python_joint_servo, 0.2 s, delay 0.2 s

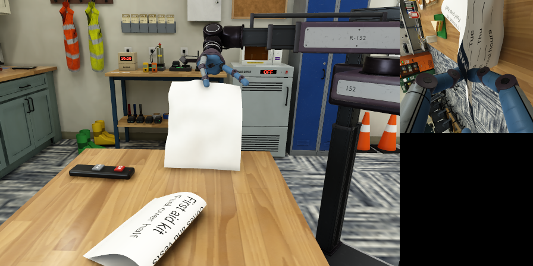R joints 56 65 64 56 -95 116, 526 -335 1122, 63 54 -56, -69 6 -72, 69, tips 0 -8 146, 6 6 145, -96 55 128. Torso joints 779. Camera 1148 289 1260, -65 -69 -31, -73 68 1
arm.servo_j([0.969, 0.065, 0.064, 0.973, -1.664, 2.027])
arm.gripper.move(0.069)
arm.move_thumb(0.000, -0.008, 0.146)
arm.move_index(0.006, 0.006, 0.145)
arm.move_middle(-0.096, 0.055, 0.128)
torso.move(0.779)

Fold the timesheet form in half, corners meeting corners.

arm.servo_j([0.966, 0.065, 0.064, 0.963, -1.662, 2.029])
arm.gripper.move(0.054)
arm.move_thumb(0.000, -0.004, 0.145)
arm.move_index(0.004, 0.002, 0.144)
arm.move_middle(-0.096, 0.056, 0.128)
torso.move(0.741)
